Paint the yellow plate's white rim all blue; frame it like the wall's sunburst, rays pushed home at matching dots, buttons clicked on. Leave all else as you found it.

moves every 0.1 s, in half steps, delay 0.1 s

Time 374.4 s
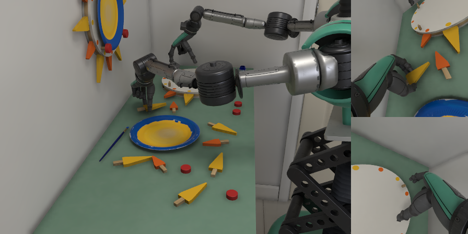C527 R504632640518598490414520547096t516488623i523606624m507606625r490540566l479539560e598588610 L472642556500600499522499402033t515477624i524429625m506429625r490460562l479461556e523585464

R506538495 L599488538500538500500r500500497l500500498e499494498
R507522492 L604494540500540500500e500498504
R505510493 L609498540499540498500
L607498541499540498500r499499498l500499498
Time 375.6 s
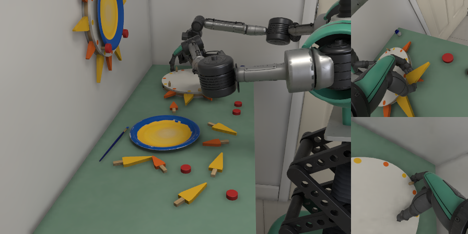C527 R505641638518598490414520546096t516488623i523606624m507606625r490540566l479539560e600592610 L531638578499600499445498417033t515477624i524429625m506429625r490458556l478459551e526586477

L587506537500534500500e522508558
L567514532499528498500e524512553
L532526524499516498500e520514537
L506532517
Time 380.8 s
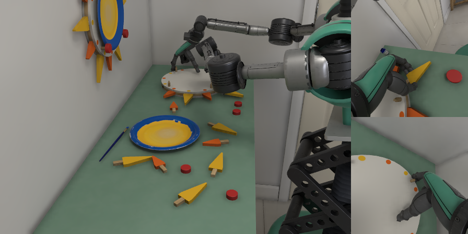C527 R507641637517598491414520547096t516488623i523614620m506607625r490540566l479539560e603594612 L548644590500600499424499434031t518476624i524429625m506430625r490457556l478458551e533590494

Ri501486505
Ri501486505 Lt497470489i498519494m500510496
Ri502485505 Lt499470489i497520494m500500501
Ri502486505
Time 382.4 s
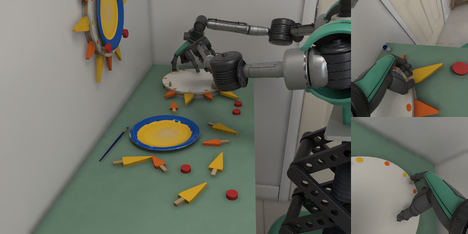C527 R507641637517598491414519547096t516488623i523606624m507606625r490540566l479539560e603594612 L543644592500600499424499435012t516464622i523438624m507437624r490457556l478458551e536590497

L487498509m498514495
Lt502480491i499512496m497515494
Lt502479491i499513496m497515494
Lt502478490m497515494
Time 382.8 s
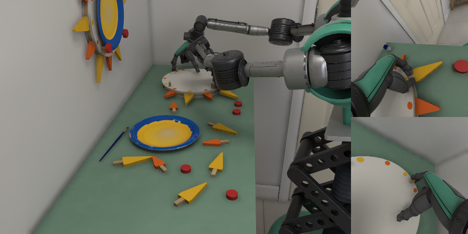C527 R507640637517598491414519548096t516488623i523610623m507606625r490540566l479539560e603594612 L542644593501600499424500435008t517461622i523440624m508436625r490457556l478458551e536590499

Ri502481505
Lt502477490i498513495m497516494
hold
hold
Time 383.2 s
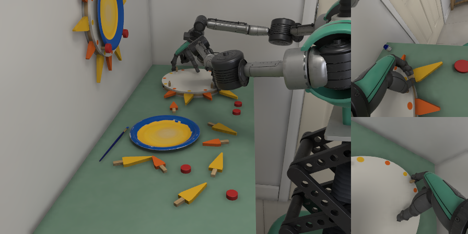C527 R507640637517598491414519548096t516488623i524610622m507606625r490540566l479539560e603594612 L542644593501600499424500435008t517462622i523441625m508437625r490457556l478458551e536590499

hold
hold
hold
hold
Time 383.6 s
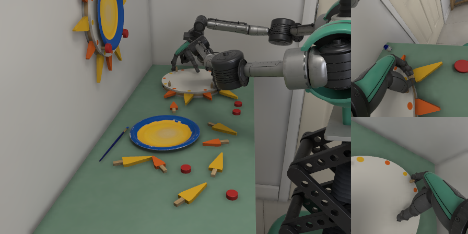C527 R507640637517598491414519548096t516488623i524610622m507606625r490540566l479539560e603594612 L542644593501600499424500435008t516462622i523441625m508437625r490457556l478458551e536590499

hold
hold
hold
hold
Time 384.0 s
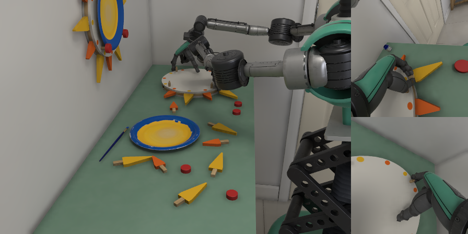C527 R507640637517598491414519548096t516488623i524611622m507606625r490540566l479539560e603594612 L542644593501600499424500435008t516462622i523441625m508437625r490457556l478458551e536590499

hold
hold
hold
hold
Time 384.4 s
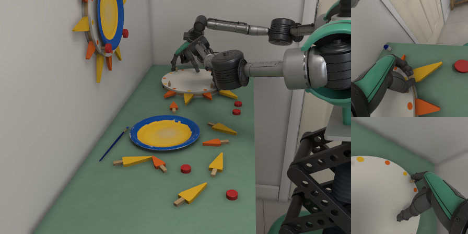C527 R507640637517598491414519548096t516488623i524611622m507606625r490540566l479539560e603594612 L542644593501600499424500435008t516462622i523441625m508437625r490457556l478458551e536590499

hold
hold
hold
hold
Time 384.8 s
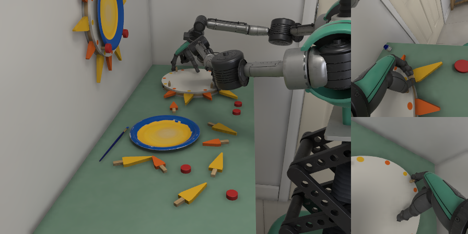C527 R507640637517598491414519548096t516488623i524611622m507606625r490540566l479539560e603594612 L542644593501600499424500435008t516462622i523441625m508437625r490457556l478458551e536590499

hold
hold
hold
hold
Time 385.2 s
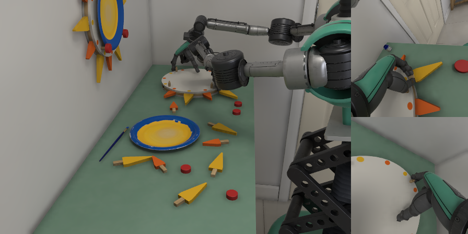C527 R507640637517598491414519548096t516488623i524611622m507606625r490540566l479539560e603594612 L542644593501600499424500435008t516462622i523441625m508437625r490457556l478458551e536590499

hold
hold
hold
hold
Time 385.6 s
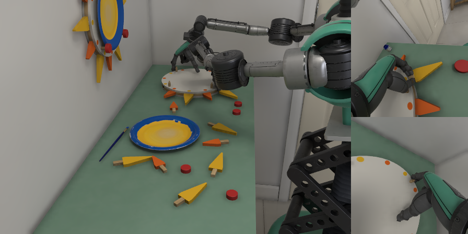C527 R507640637517598491414519548096t516488623i524611622m507606625r490540566l479539560e603594612 L542644593501600499424500435008t516462622i523441625m508437625r490457556l478458551e536590499

R498500501 L498500501501498502500t501486495i499508498m499509497
R495496507500498500500 L504500498500500500500t500499500i500501500m500501500
R494482510500500500500i501482505 L505500497t500501500i500499500m500499500
R495464504e495476503 L505500496t500501500i500498500m500498500
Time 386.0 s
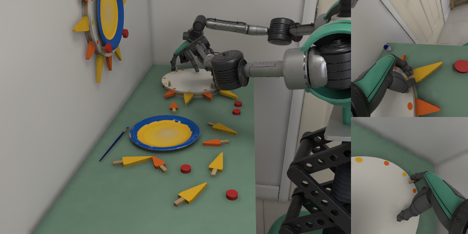C527 R506640638517598491414519548096t516488623i525605624m507606625r490540566l479539560e601593611 L542644593500600499424500436009t516463623i522441625m508437625r490457556l478458551e536590499

R494440496500502500500 L506492495t500501499i500497500m500497500
R488432488500504500500i499493501 L508484494t500502500i500496500m500497500
R471452472500514500500i499508498 L510470493t500510500i501490500m499492499r500502502l500501501e491482491
R457480459500522500500i499513497 L512462492t500506501i502492501m499497500r500501504e488476490
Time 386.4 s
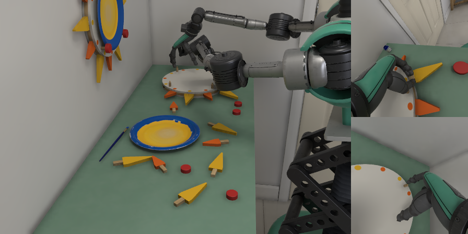C527 R505631638517598490415519549096t516488623i525592628m507606625r490540566l479539560e599588611 L543643592500600499424500435014t516465623i522439625m508434626r490457556l478458551e535590497

R459498458500524500500i499513497 L513454494501500502500t499510501i502488501m499494500l501502505
R469502468500518500500 L512456497502498504500t499513501i501489500m499491500r500499505l501501503
R484500486500510500500 L509468500t499514501i500490500m499490500r500501505l501502506
Lr500501505
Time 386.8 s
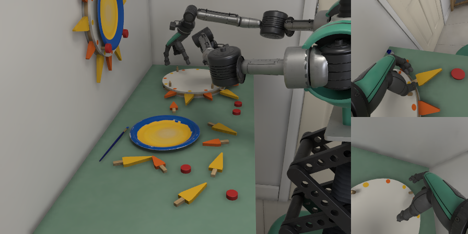C527 R497629631516598488423520561096t516487623i524605624m507606625r490540566l479539560e591584604 L545635591499600499424499435035t515476624i524426625m507427625r490459560l478460554e533586495

Lm500498500l500501504
hold
R500500500 Lr500500501
hold
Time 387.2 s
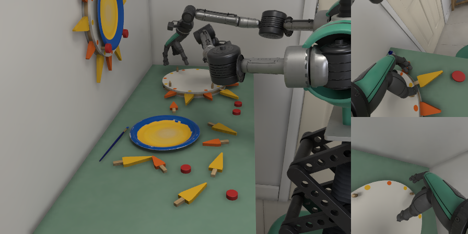C527 R496629630515598487424520562096t516488623i524606624m507606625r490540566l479539560e591584603 L546633591499600500424499435051t515486624i524420625m506420625r490460565l478461559e533585495

hold
hold
hold
R500500500
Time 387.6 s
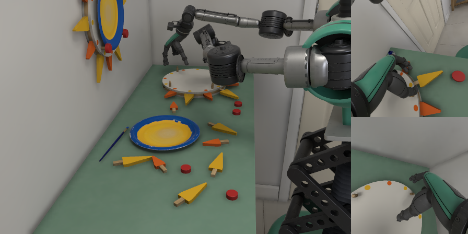C527 R496629630515598487424520562096t516488623i524606624m507606625r490540566l479539560e590584603 L546633591499600500424499435051t515486624i524420625m507420625r490460566l478461559e533585495

hold
hold
hold
hold
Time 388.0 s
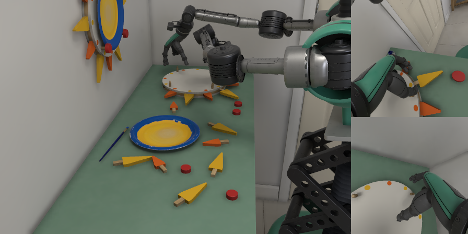C527 R496629630515598487424520562096t516488623i524606624m507606625r490540566l479539560e590584603 L546633591499600500424499435051t515486624i524420625m507420625r490460566l478461559e533585495

hold
hold
hold
hold
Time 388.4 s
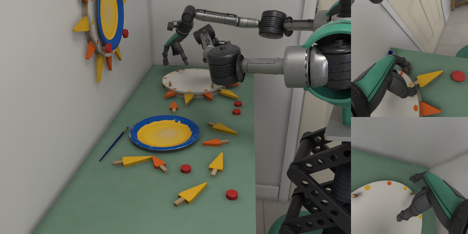C527 R496629630515598487424520562096t516488623i524606624m507606625r490540566l479539560e590584603 L546633591499600500424499435051t515486624i524420625m507420625r490460566l478461559e533585495

hold
hold
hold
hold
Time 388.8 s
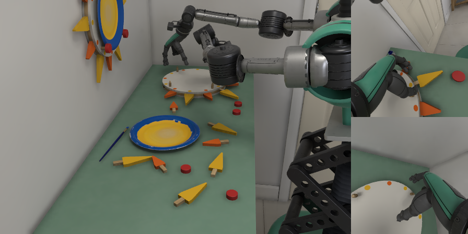C527 R496629630515598487424520562096t516488623i524606624m507606625r490540566l479539560e590584603 L546633591499600500424499435051t515486624i524420625m507420625r490460566l478461559e533585495

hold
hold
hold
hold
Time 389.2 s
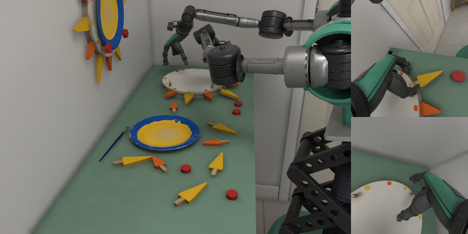C527 R496629630515598487424520562096t516488623i524606624m507606625r490540566l479539560e590584603 L546633591499600500424499435051t515486624i524420625m507420625r490460566l478461559e533585495

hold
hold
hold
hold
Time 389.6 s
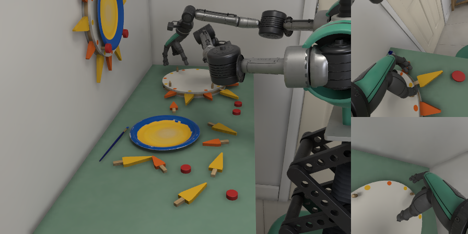C527 R496629630515598487424520562096t516488623i524606624m507606625r490540566l479539560e590584603 L546633591499600500424499435051t515486624i524420625m507420625r490460566l478461559e533585495

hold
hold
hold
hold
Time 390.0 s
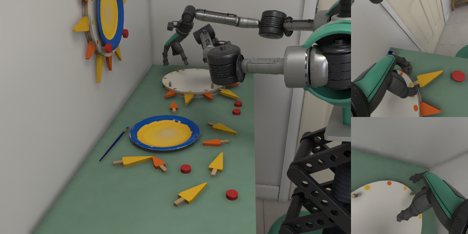C527 R496629630515598487424520562096t516488623i524606624m507606625r490540566l479539560e590584603 L546633591499600500424499435051t515486624i524420625m507420625r490460566l478461559e533585495

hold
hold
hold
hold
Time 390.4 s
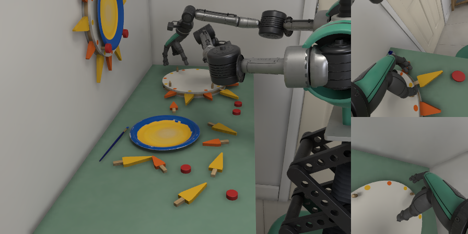C527 R496629630515598487424520562096t516488623i524606624m507606625r490540566l479539560e590584603 L546633591499600500424499435051t515486624i524420625m507420625r490460566l478461559e533585495

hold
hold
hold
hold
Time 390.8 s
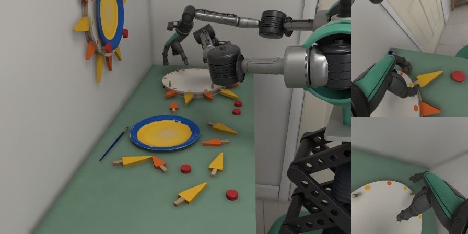C527 R496629630515598487424520562096t516488623i524606624m507606625r490540566l479539560e590584603 L546633591499600500424499435051t515486624i524420625m507420625r490460566l478461559e533585495

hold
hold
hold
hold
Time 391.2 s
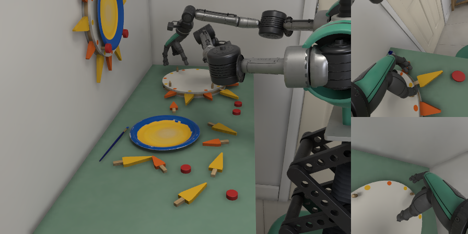C527 R496629630515598487424520562096t516488623i524606624m507606625r490540566l479539560e590584603 L546633591499600500424499435051t515486624i524420625m507420625r490460566l478461559e533585495

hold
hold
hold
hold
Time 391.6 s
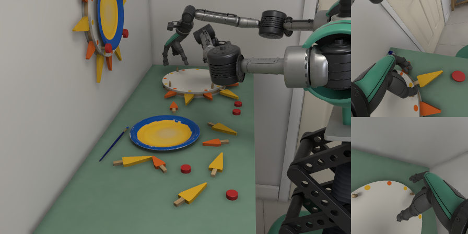C527 R496629630515598487424520562096t516488623i524606624m507606625r490540566l479539560e590584603 L546633591499600500424499435051t515486624i524420625m507420625r490460566l478461559e533585495

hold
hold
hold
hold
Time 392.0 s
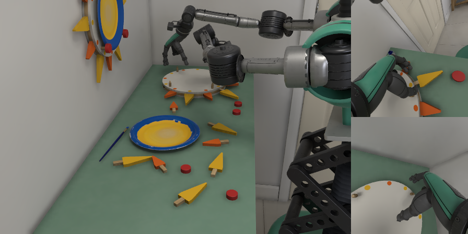C527 R496629630515598487424520562096t516488623i524606624m507606625r490540566l479539560e590584603 L546633591499600500424499435051t515486624i524420625m507420625r490460566l478461559e533585495

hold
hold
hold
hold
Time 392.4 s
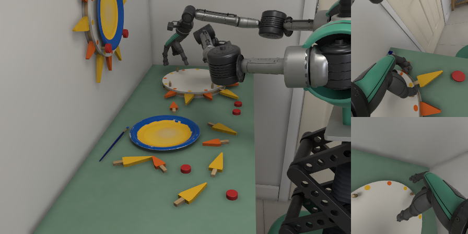C527 R496629630515598487424520562096t516488623i524606624m507606625r490540566l479539560e590584603 L546633591499600500424499435051t515486624i524420625m507420625r490460566l478461559e533585495

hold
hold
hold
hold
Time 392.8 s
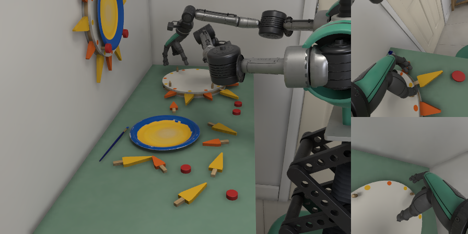C527 R496629630515598487424520562096t516488623i524606624m507606625r490540566l479539560e590584603 L546633591499600500424499435051t515486624i524420625m507420625r490460566l478461559e533585495

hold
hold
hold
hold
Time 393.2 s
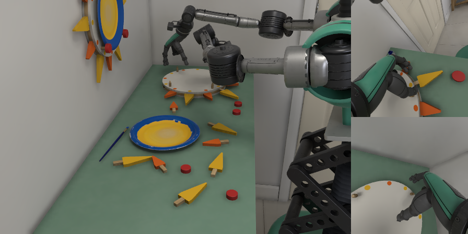C527 R496629630515598487424520562096t516488623i524606624m507606625r490540566l479539560e590584603 L546633591499600500424499435051t515486624i524420625m507420625r490460566l478461559e533585495

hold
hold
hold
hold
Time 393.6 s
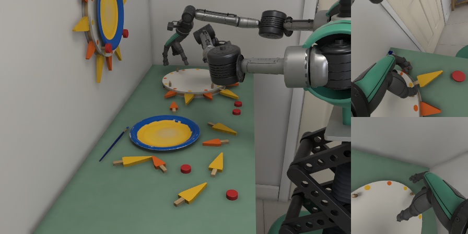C527 R496629630515598487424520562096t516488623i524606624m507606625r490540566l479539560e590584603 L546633591499600500424499435051t515486624i524420625m507420625r490460566l478461559e533585495

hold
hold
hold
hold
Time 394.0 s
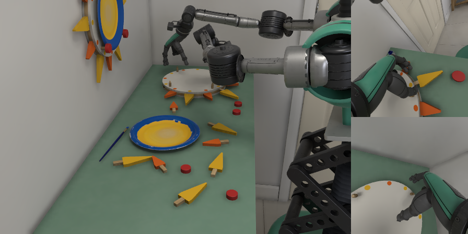C527 R496629630515598487424520562096t516488623i524606624m507606625r490540566l479539560e590584603 L546633591499600500424499435051t515486624i524420625m507420625r490460566l478461559e533585495

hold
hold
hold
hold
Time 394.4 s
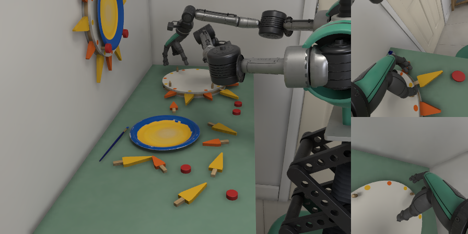C527 R496629630515598487424520562096t516488623i524606624m507606625r490540566l479539560e590584603 L546633591499600500424499435051t515486624i524420625m507420625r490460566l478461559e533585495

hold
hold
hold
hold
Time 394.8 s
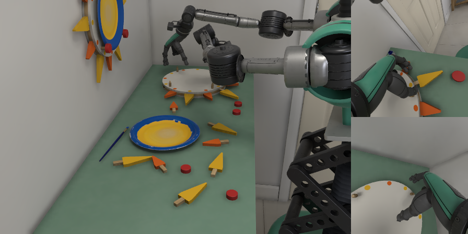C527 R496629630515598487424520562096t516488623i524606624m507606625r490540566l479539560e590584603 L546633591499600500424499435051t515486624i524420625m507420625r490460566l478461559e533585495

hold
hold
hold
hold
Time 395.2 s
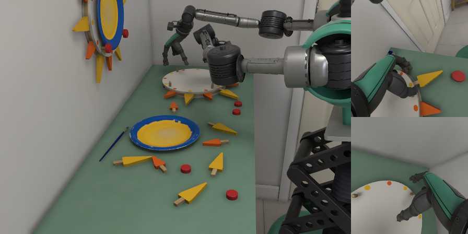C527 R496629630515598487424520562096t516488623i524606624m507606625r490540566l479539560e590584603 L546633591499600500424499435051t515486624i524420625m507420625r490460566l478461559e533585495

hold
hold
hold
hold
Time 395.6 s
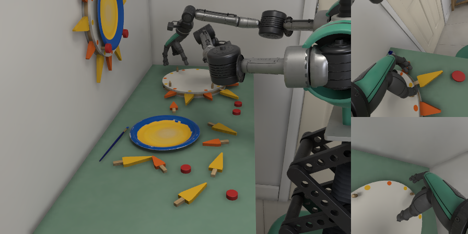C527 R496629630515598487424520562096t516488623i524606624m507606625r490540566l479539560e590584603 L546633591499600500424499435051t515486624i524420625m507420625r490460566l478461559e533585495

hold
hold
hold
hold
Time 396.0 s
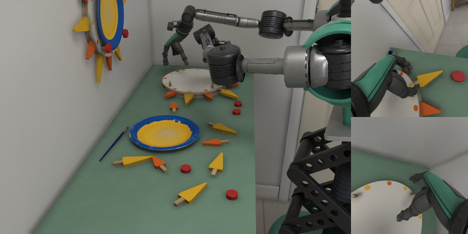C527 R496629630515598487424520562096t516488623i524606624m507606625r490540566l479539560e590584603 L546633591499600500424499435051t515486624i524420625m507420625r490460566l478461559e533585495

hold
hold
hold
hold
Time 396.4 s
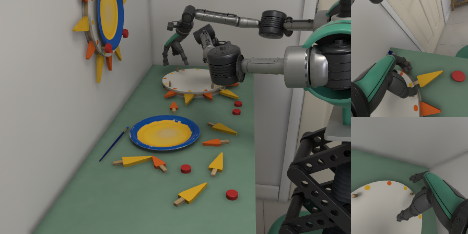C527 R496629630515598487424520562096t516488623i524606624m507606625r490540566l479539560e590584603 L546633591499600500424499435051t515486624i524420625m507420625r490460566l478461559e533585495

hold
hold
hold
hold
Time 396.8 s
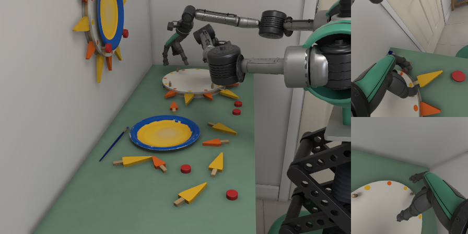C527 R496629630515598487424520562096t516488623i524606624m507606625r490540566l479539560e590584603 L546633591499600500424499435051t515486624i524420625m507420625r490460566l478461559e533585495

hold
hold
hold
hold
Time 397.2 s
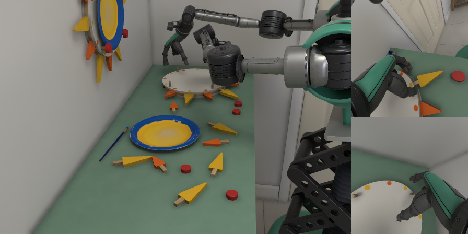C527 R496629630515598487424520562096t516488623i524606624m507606625r490540566l479539560e590584603 L546633591499600500424499435051t515486624i524420625m507420625r490460566l478461559e533585495

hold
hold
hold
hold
